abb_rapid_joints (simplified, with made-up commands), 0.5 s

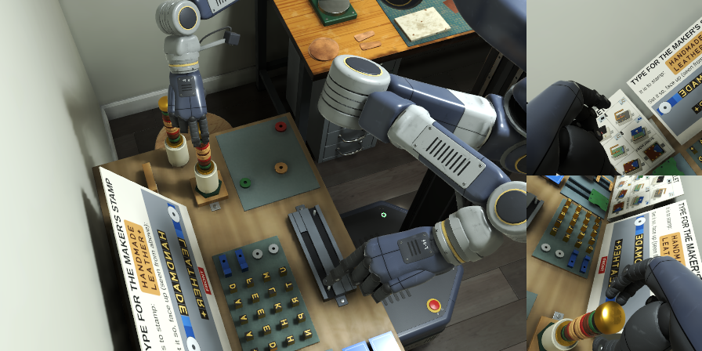R joints 45 80 -81 73 107 -72 -53, 547 -167 1079, 0 0 -100, 23 97 0, 45, tips 15 17 125, 24 76 125, 6 77 126, -10 41 66, -21 39 60. L joints -23 105 67 120 -62 -115 -95, 420 319 1261, 25 -4 -97, -95 16 -26, 72, tips 15 12 123, 15 -106 124, 6 -44 74, -10 -40 66, -21 -39 60. Torso joints 692. Base. Camera 669 549 2022, -19 -50 -85, -94 35 0
T_ROB_R: MoveAbsJ [44.9,79.9,-81.4,73.2,106.7,-71.6,-53.1], v10, fine, tool0;
T_ROB_R: g_MoveTo 44.6;
T_ROB_R: Set_thumb [14.9,17.0,124.5];
T_ROB_R: Set_index [23.9,76.5,125.3];
T_ROB_R: Set_middle [6.4,76.8,125.7];
T_ROB_R: Set_ring [-9.7,40.7,65.9];
T_ROB_R: Set_little [-21.3,38.9,59.6];
T_ROB_L: MoveAbsJ [-23.2,104.8,66.8,120.2,-61.5,-114.7,-94.5], v10, fine, tool0;
T_ROB_L: g_MoveTo 72.0;
T_ROB_L: Set_thumb [15.1,12.3,123.0];
T_ROB_L: Set_index [15.4,-105.5,123.8];
T_ROB_L: Set_middle [5.9,-43.8,74.3];
T_ROB_L: Set_ring [-10.0,-39.9,66.3];
T_ROB_L: Set_little [-21.1,-38.9,59.7];
Set_torso [691.5];
Set_base [0.0,0.0,0.0];

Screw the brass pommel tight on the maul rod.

T_ROB_R: MoveAbsJ [29.4,83.1,-80.5,48.5,115.4,-97.2,-95.5], v200, fine, tool0;
T_ROB_R: g_MoveTo 34.3;
T_ROB_R: Set_thumb [14.9,22.0,124.5];
T_ROB_R: Set_index [23.9,71.5,125.3];
T_ROB_R: Set_middle [6.4,70.8,125.7];
T_ROB_R: Set_ring [-9.7,40.7,65.2];
T_ROB_R: Set_little [-21.1,38.9,59.7];
T_ROB_L: MoveAbsJ [-27.5,106.5,69.4,121.5,-62.9,-111.2,-92.2], v50, fine, tool0;
T_ROB_L: g_MoveTo 57.9;
T_ROB_L: Set_thumb [15.1,0.3,124.0];
T_ROB_L: Set_index [15.4,-94.5,124.8];
T_ROB_L: Set_middle [5.9,-43.8,74.2];
T_ROB_L: Set_ring [-10.1,-39.9,65.6];
T_ROB_L: Set_little [-20.8,-38.9,59.7];
Set_base [-0.1,0.0,0.0];
